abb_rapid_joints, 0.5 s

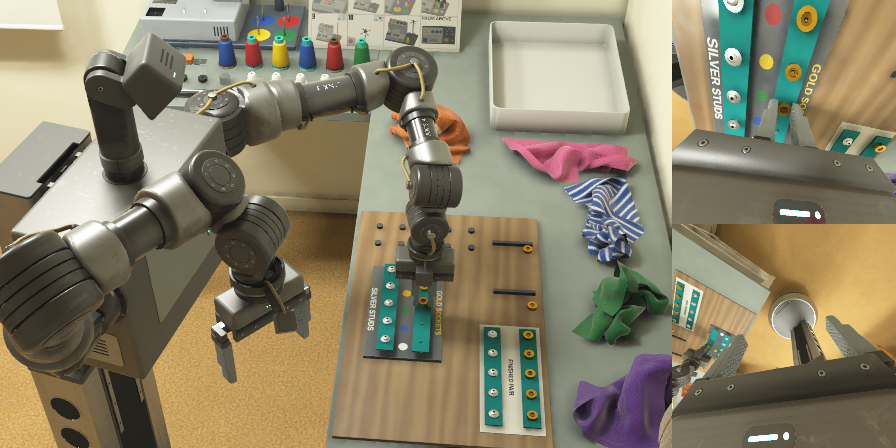R joints 153 31 -111 123 -72 51 -150, 372 -211 456, 0 0 -100, -50 -86 0, 110. L joints 89 48 -112 114 -70 -9 78, 444 328 52, 0 0 -100, 97 25 0, 18. Torso joints 751. Base. Camera 790 -994 1452, -28 70 -66, 94 35 -3
T_ROB_R: MoveAbsJ [152.9,31.2,-111.3,122.8,-72.2,51.4,-150.2], vmax, fine, tool0;
T_ROB_R: g_MoveTo 110.0;
T_ROB_L: MoveAbsJ [89.2,48.0,-111.6,113.7,-69.6,-9.1,78.3], vmax, fine, tool0;
T_ROB_L: g_MoveTo 18.4;
Set_torso [751.1];
Set_base [0.0,0.0,0.0];

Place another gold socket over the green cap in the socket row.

T_ROB_L: MoveAbsJ [88.3,47.8,-111.7,113.0,-69.0,-9.8,77.7], vmax, fine, tool0;
T_ROB_L: g_MoveTo 14.4;
Set_base [0.2,0.0,0.0];
